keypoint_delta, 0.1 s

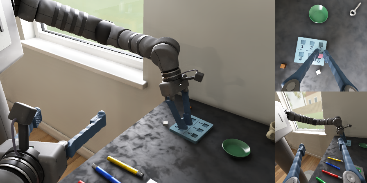R -142 294 416, 15 13 98, 99 -3 -15, 124. L 159 509 684, 29 92 -26, -68 0 -73, 15. Camera 553, 0 49 87, 100 0 0

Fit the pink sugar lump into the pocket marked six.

R500500500500500500500500500 L499502506503501505496501499
